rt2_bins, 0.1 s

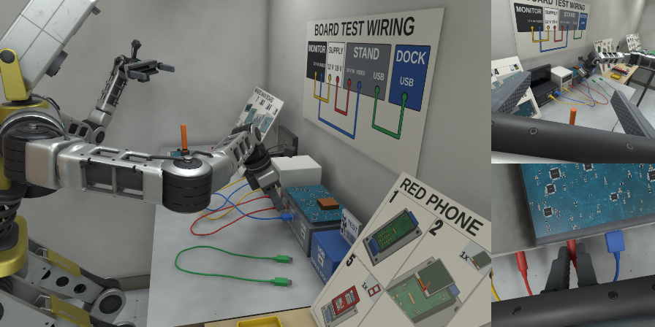R 580 -255 55, 39 -13 -91, -31 -95 1, 11. L 443 298 360, 34 -94 -7, -93 -33 -13, 110. Base. Camera 87 -961 480, 46 82 -34, 87 -49 0

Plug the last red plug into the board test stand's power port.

0 129 127 128 128 129 128 255 128 128 128 128 128 128 0 128 128 128
